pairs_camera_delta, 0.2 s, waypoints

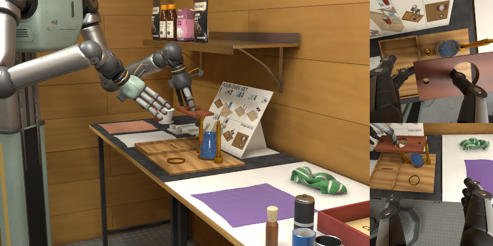R -110 -51 1648, 62 62 49, 51 16 -84, 126, tips 0 -75 145, 23 74 147, 0 74 147, -23 74 147. L 23 -65 1940, 31 92 25, 17 20 -96, 66, tips 0 45 145, 23 -78 145, 0 -39 146, -23 -77 145. Base. Camera 1333, -1 -98 -20

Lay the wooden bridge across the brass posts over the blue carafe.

R: position x=+1 y=+0 z=+0 index index_x=+0 index_y=+0 index_z=+0 middle middle_x=+0 middle_y=+0 middle_z=+0 ring ring_x=+0 ring_y=+0 ring_z=+0 | L: position x=+24 y=+1 z=+6 rotation rx=-0.5 ry=-0.5 rz=+0.4 grip=-15 thumb thumb_x=+0 thumb_y=-22 thumb_z=-3 index index_x=+0 index_y=+0 index_z=+0 middle middle_x=+0 middle_y=+31 middle_z=-8 ring ring_x=+0 ring_y=+0 ring_z=+0 | base forward=+0 left=+0 turn_left=+0.0
